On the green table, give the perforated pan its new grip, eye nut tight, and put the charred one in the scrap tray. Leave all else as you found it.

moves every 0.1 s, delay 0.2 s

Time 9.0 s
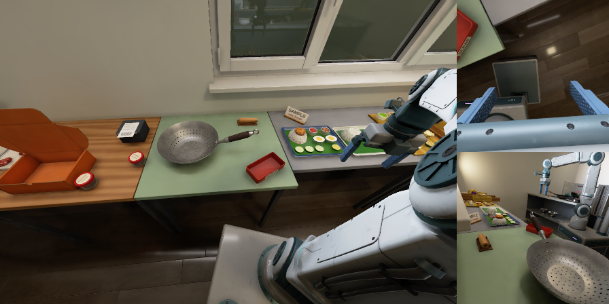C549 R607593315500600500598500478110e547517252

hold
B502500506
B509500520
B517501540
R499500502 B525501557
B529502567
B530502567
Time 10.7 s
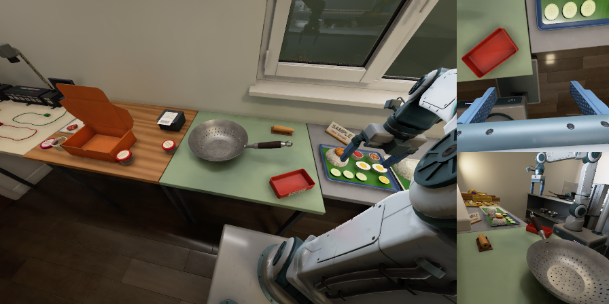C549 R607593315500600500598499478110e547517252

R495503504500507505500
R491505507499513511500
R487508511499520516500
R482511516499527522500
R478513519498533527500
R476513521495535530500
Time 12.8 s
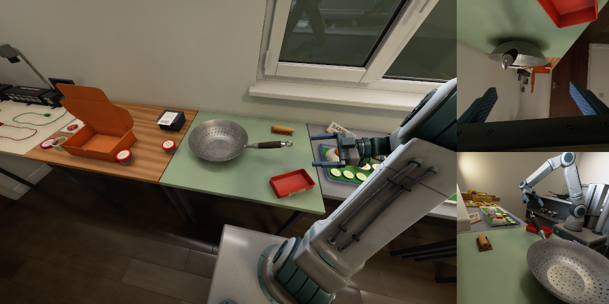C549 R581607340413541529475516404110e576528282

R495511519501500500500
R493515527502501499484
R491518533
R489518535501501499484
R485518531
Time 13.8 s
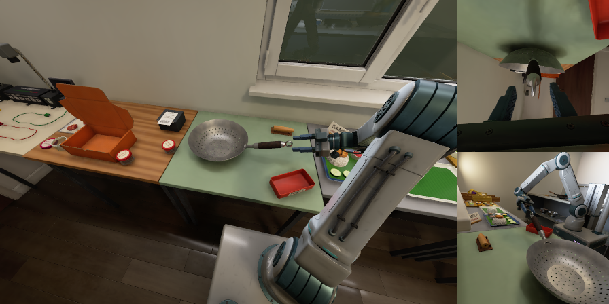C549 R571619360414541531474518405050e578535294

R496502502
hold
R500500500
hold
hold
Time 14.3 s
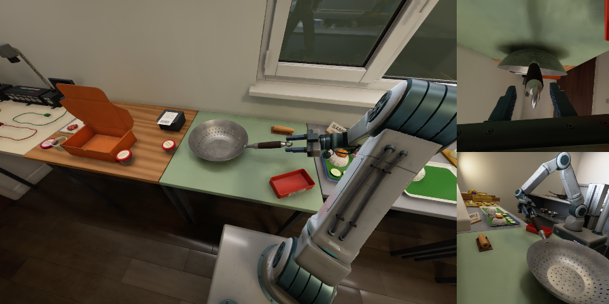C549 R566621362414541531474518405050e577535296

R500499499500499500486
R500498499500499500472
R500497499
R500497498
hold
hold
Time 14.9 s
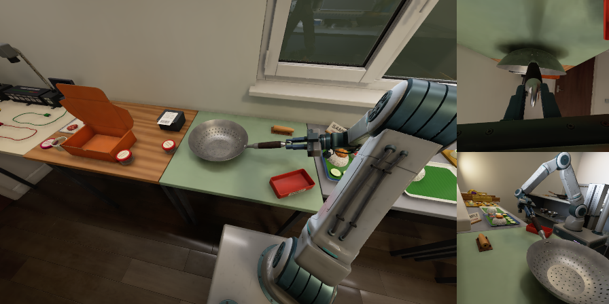C549 R566620362414541531475519405022e577535295

hold
R500500500500500500478
hold
hold
hold
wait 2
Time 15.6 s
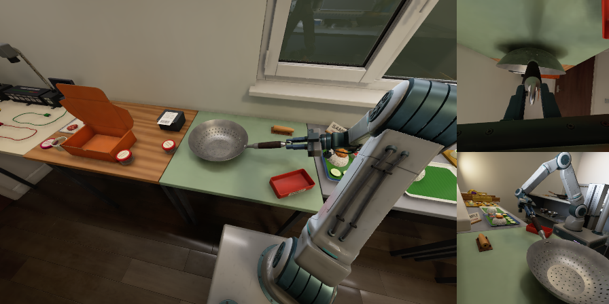C549 R566620361414541531475519405008e577535295

hold
hold
R500499500518492493500
R500499500537483487500
R500500500547478483500
R500500500547478483500
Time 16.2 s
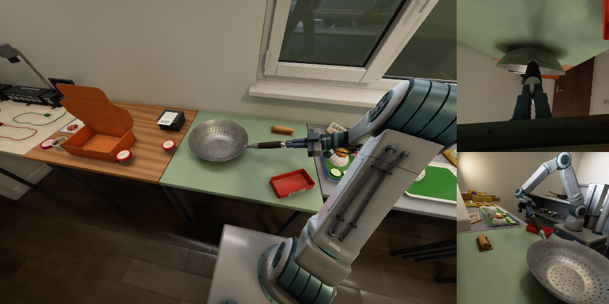C549 R566620361414541531479526406006e577535295

R500499500547478484500
R500499500547478484500
R500499500547478484500
R500499500548478484500
R500499500548478484500
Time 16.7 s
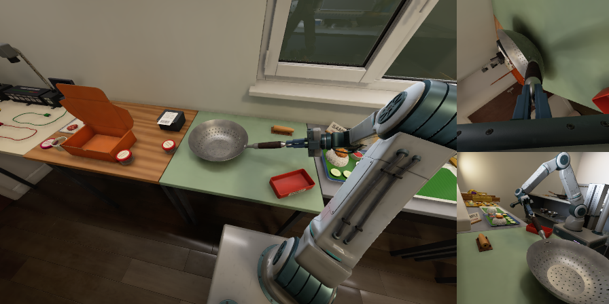C549 R566620361414541530525586455006e580535293

R500499500548478484500
R500499500547479484500
R500499500547479484500
R500499500548478484500
R500499500548478484500
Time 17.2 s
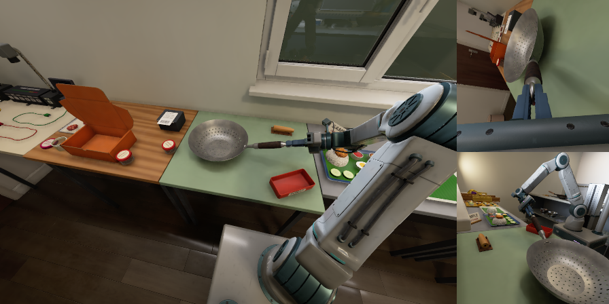C549 R566620361414541530551575541006e583535290

R500499500548478484500
R500499500547478485500
R500499500547478485500
R500499500545479486538
R500499499530486491500
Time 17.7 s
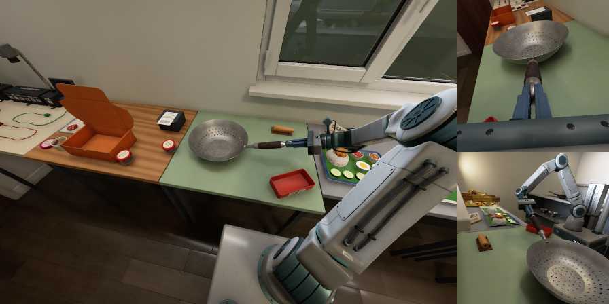C549 R566620361414542530535503594006e586535287

hold
hold
R500500500497502501500
R500500500480510507500
R500500500461518513500
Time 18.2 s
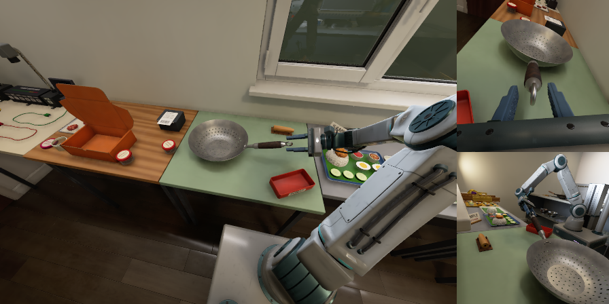C549 R566620361414541530513460591044e588536286

R500500501450523518500
R500500501448524518500
R500500500448525518500
R500500500448524518500
R500500499448525519500
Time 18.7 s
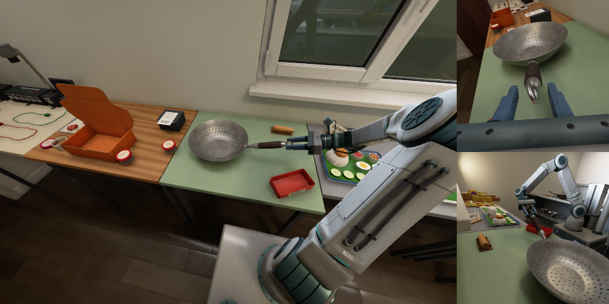C549 R566620361414541531542523588044e586535288

R500500500447525519500
R500500500447524519500
R500500500448524518500
R500501500448524518500
R499500500448525518500
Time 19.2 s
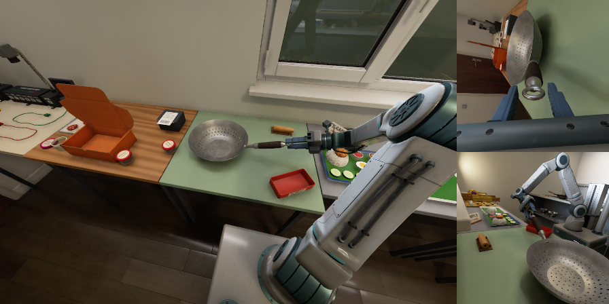C549 R566620361414541531546588512044e582535291

R500500500447525519500e491500508
R500500500447525519500
R500500500448524519500
R500500500448524518500
R501500500448524518500
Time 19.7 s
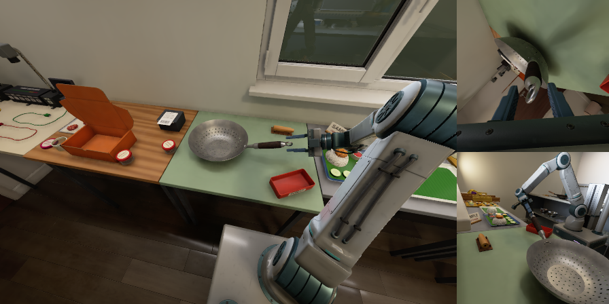C549 R566620361414541531504565424044e578534294

R500500500447525518500
R500500500447525519500
R500500500448525519500
R500500500448524518500
R499500500448524518500
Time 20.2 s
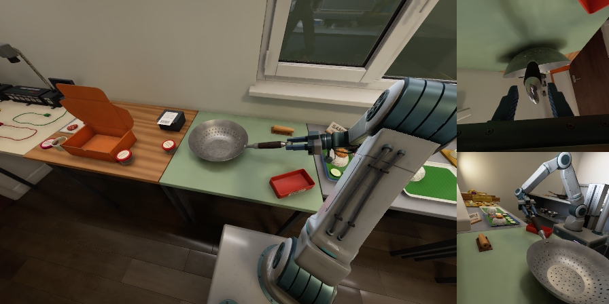C549 R566620361414541531458477412044e575535296

R500500500447525518500
R500500500447525518500
R500500500448525518500
R500500500448524519500
R500500500448525519500
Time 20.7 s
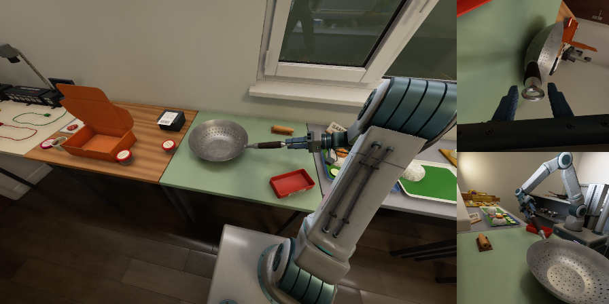C549 R566620361414541531454412488044e573535298

R500500500451523517500
R499499500468515511500
R500499500486506505500
R501500500
R501500500500500500460
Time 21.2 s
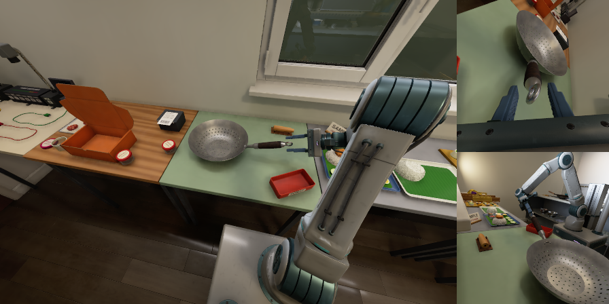C549 R566620361414541531490428568044e570535300

R500500500500500500460
R500500500500500500472
hold
hold
hold
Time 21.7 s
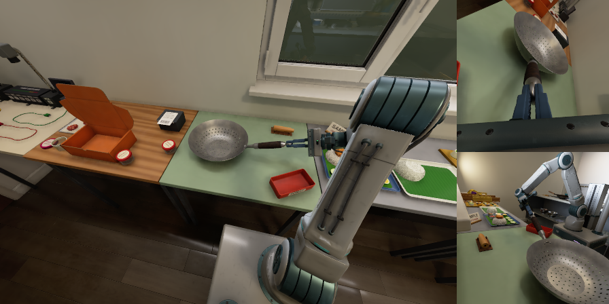C549 R566620361414541531492430571006e570535300

R500500500520491493500
R500500500540481486500
R500500500552476482500
R500501500553476482500
R500501500553476482500
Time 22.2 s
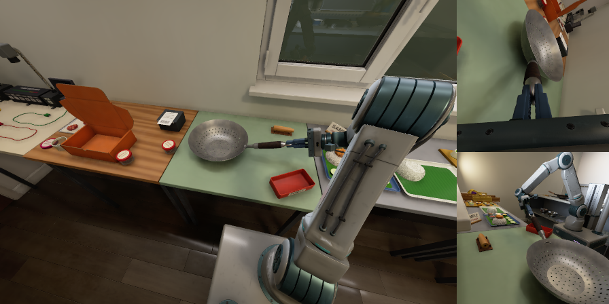C549 R566620361414541530473413540006e571535299

R500501500553476482500
R500500500553476482500
R500500500553476482500
R500500500553476482500
R500500501553476482500
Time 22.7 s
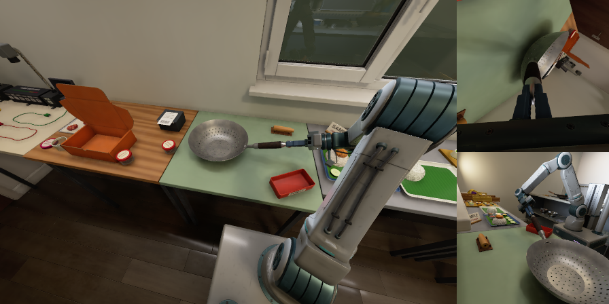C549 R567620361414541530449434445006e574535297

R500500501552476482500
R500500501552476482500e503500498
R500500501553476482500
R500500501553475482500
R500500501553475482500
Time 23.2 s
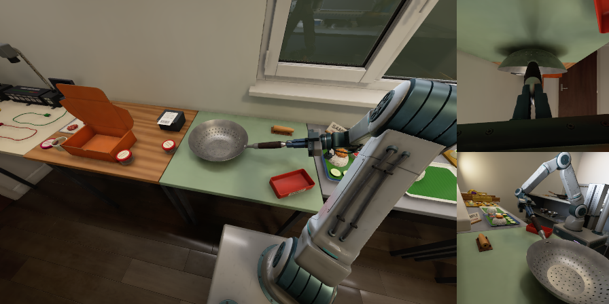C549 R567620361414541531476520405006e577535295

R500500500553476482500
R500499500553476482500
R500499500553476482500
R500499501552475482500
R500499500552476482500
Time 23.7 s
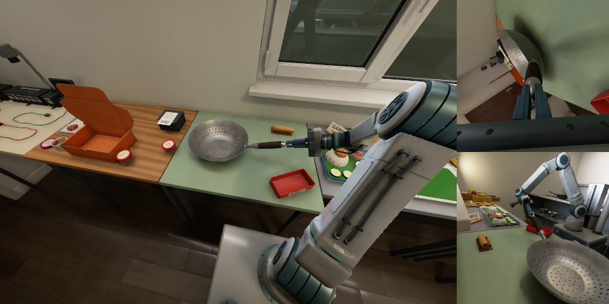C549 R567620362414541531527587460006e580535293

R500499500553476482500
R500499499553476482500
R500499500553476482500
R500499500553476482500
R500499500553476482500
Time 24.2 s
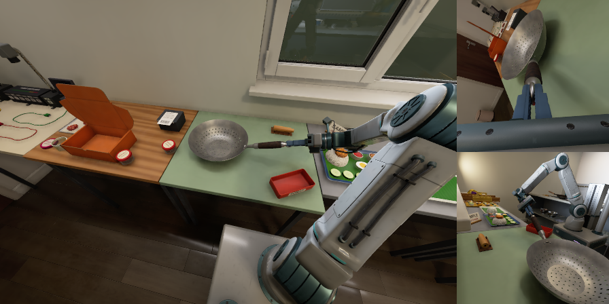C549 R567620361414541530551567554006e583535290

R500499499553476482500
R500499499553476482500
R500499499550477483538
R500499500533485489500
hold
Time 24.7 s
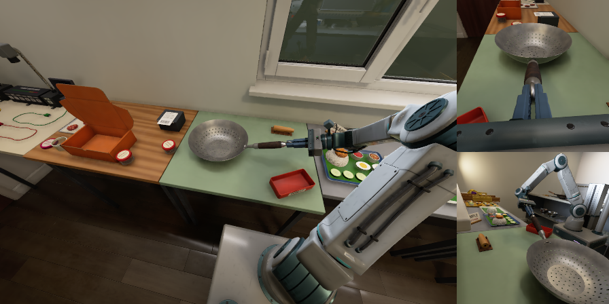C549 R567620361414541531524480595006e587535287

hold
R500501500497502501500
R500501500480509507500
R500500500461518514500
R500500500450523518500
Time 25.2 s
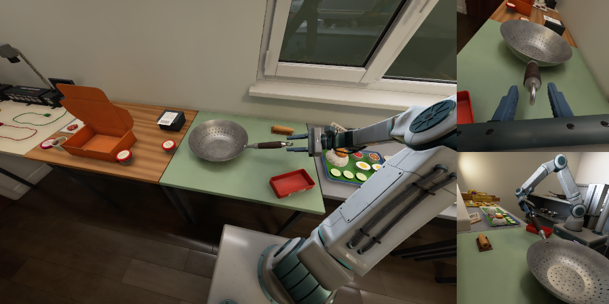C549 R567620361414541531515463592044e588536286

R500500500448524518500
R500500500448524518500
R500500500447524518500
R500500500447525518500
R500500500447525518500
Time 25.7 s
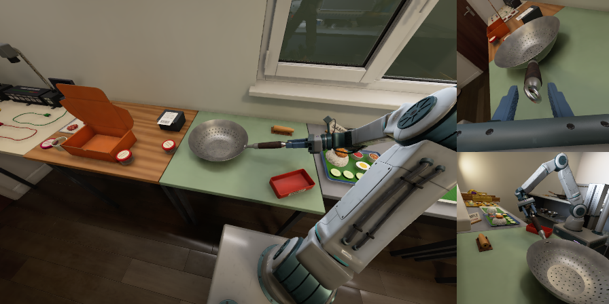C549 R567620361414541531549549572044e585535288

R500500500448525519500
R500500500448524519500
R500500500448524519500
R500500500448524518500e490500507
R500500500447525518500
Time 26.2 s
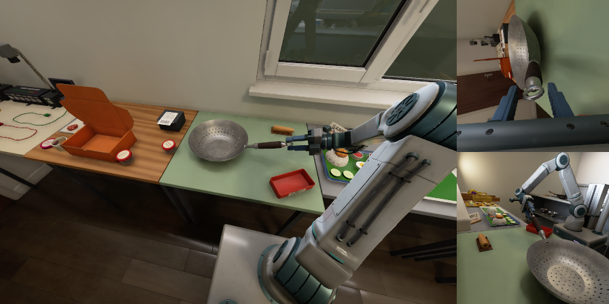C549 R567620361414541531537591482044e582535291

R500500500447524518500
R500500500448525519500
R500500500448525519500
R500500500448525519500
R500500500448524518500
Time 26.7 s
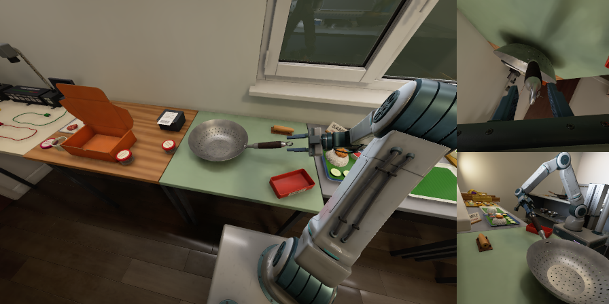C549 R567620361414541531488542410044e578534294

R500501500447524518500
R500500500447524518500
R500500501448525519500
R500500500448525519500
R500500500448525518500
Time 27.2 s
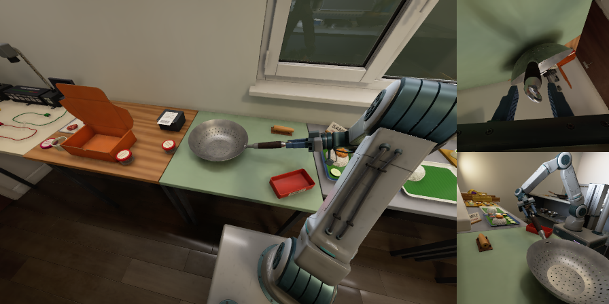C549 R567620361414541530451451428044e575535296

R500500500447524518500
R500500500447524518500
R500501500448525519500
R500500500448525518500
R500500500451523517500
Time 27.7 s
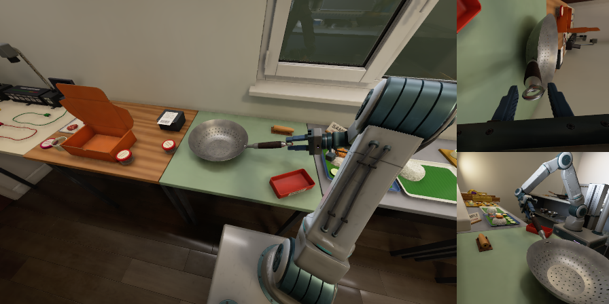C549 R567620361414541530463409517044e572535298

R500500500467515511500
R500500500
R500499500498501501500
R500500500500500500460
R500500500500500500460
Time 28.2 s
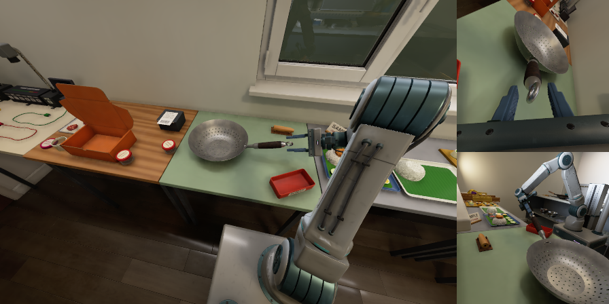C549 R567620361414541531491430571044e570535300

R500500500500500500466
hold
hold
hold
R500500500520490493500
R500499500540481486500
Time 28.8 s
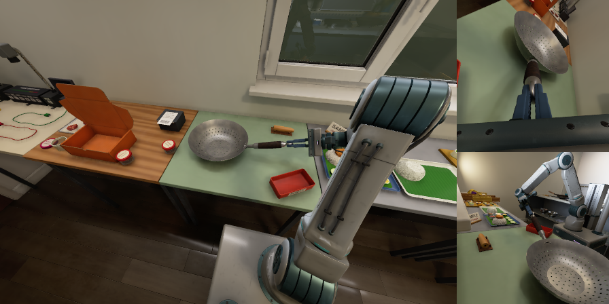C549 R567620361414541531492430571006e570535300

R500499500552476482500
R500499500552476482500
R500499500553475482500
R500500500553475482500
R500500499553475482500e503499498
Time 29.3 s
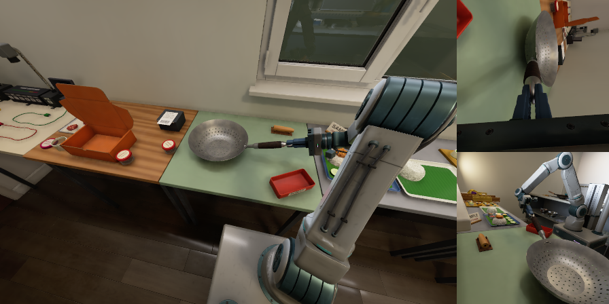C549 R567620361414541531461409512006e572535298

R500500499552476482500
R499500499552476482500
R500500500553475482500
R500500500553475482500
R500500500553475482500
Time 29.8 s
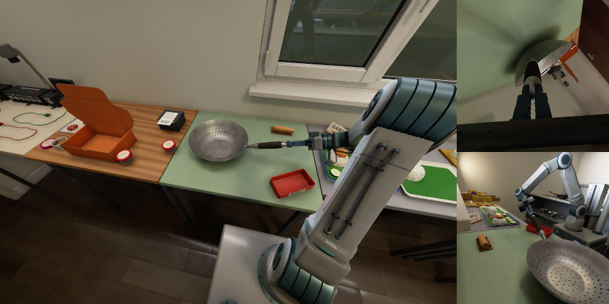C549 R567620361414541531452456424006e575535296

R499500499552476482500
R499500500552476482500
R500500500553476482500
R500500500553475482500
R500500500553475482500
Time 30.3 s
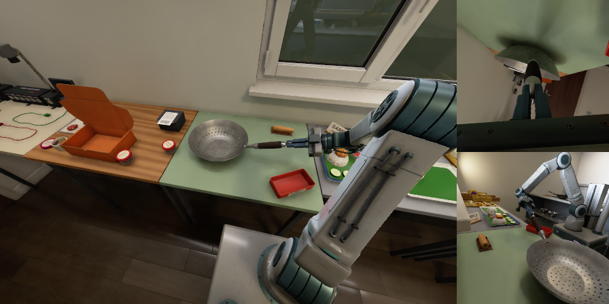C549 R567620361414541531491547412006e578534294

R500500500553476482500
R500500500553476482500
R500500500552476482500
R500500500552476482500
R500500500553476482500
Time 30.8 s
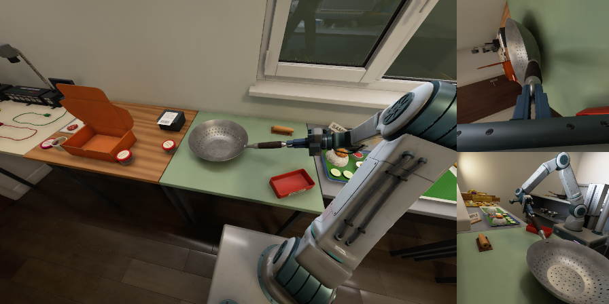C549 R567620361414541531539591488006e581535291

R500500501553475482500
R500500501553475482500
R499499501553476482500
R499499500553476482500
R499499500553476482500
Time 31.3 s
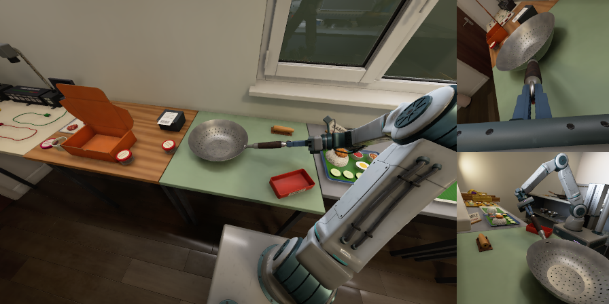C549 R567620361414541530548544576006e585535289

R499499501549477483538
R499499500533485489500
R500500500
hold
R501500500497502501500
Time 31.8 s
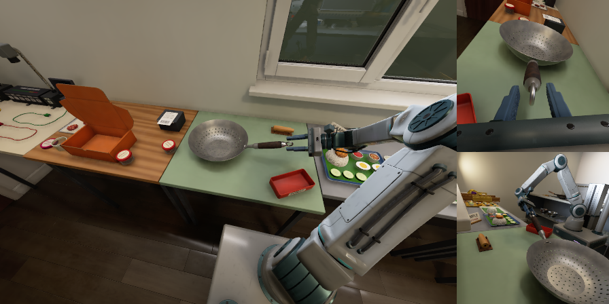C549 R567620361414541531514462591044e588536286

R501500500480509507500
R500500500461518514500
R499500500450523518500
R500500500448524518500e489498508
R500500500448524518500
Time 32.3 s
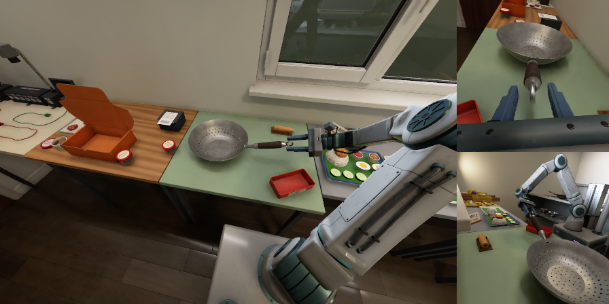C549 R567620361414541531527485595044e588536287

R500500500447524518500
R500500500447525519500
R500500500447525519500
R500500500448525518500
R500500500448524518500
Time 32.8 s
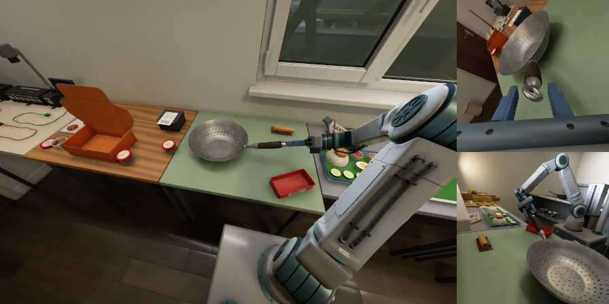C549 R567620361414541531551570549044e583535290

R500500500448524518500
R500501500447524519500
R500500500447525519500
R500500500448525519500
R500500500448524518500
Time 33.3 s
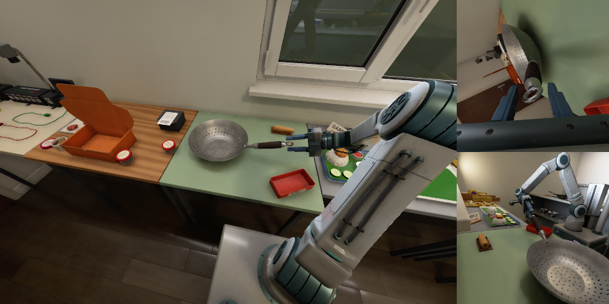C549 R567620361414541531525585454044e580535292

R500500500448524518500
R500500500447524518500
R500500500447525519500
R500500500448525518500
R500500500448525518500
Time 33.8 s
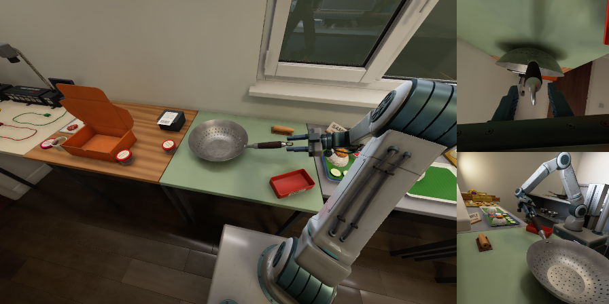C549 R567620361414541530474515405044e577535295

R499499500448525518500
R500500500447525519500
R500500500448524519500
R500500500448524519500
R500500500448524518500
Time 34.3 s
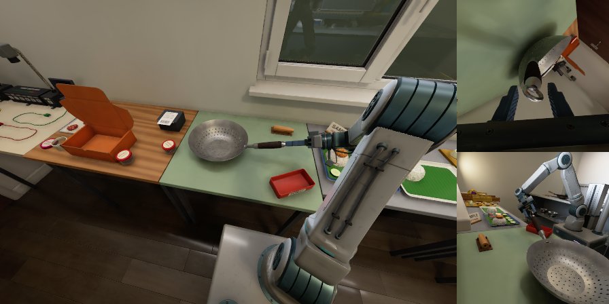C549 R567620361414541531449430451044e574535297

R500500500447525518500
R500500500447525518500e491501506
R500500500451523517500
R499500500468515511500
R500500500486506505500
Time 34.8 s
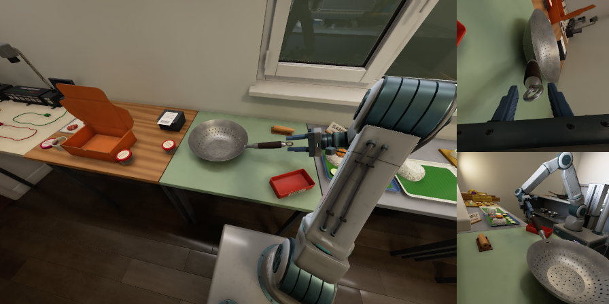C549 R567620361414541531476414546044e571535299

hold
R500500500500500500460
R500500500501500500460
R500500500501500500460
R500500500500500500494
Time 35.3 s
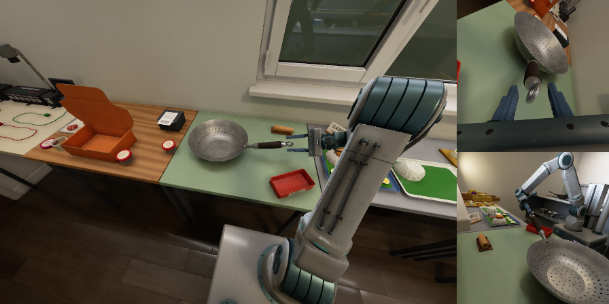C549 R567620361414541531492430571044e570535300

hold
hold
hold
hold
hold
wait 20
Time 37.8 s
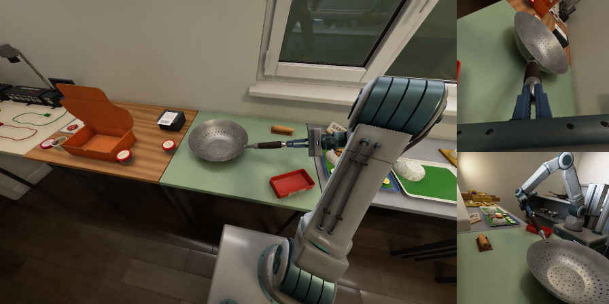C549 R567620361414541531492429570006e570535300

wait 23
R500500500520491493500
R500500500540481486500
R500500500552476482500
R500500500552476482500
R500500500552476481500
R500500500553475481500
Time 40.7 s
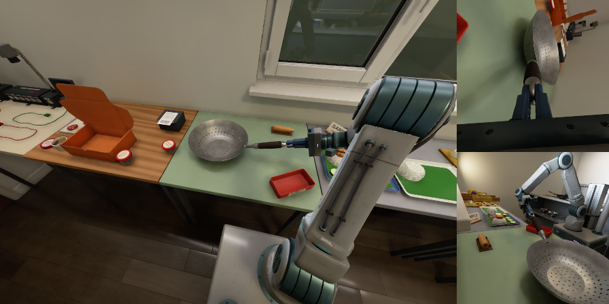C549 R567620361414541531465409521006e571535299

R500500500553475482500
R501500500553475482500
R500500500552476482500
R500500500552476482500
R500500500552476482500
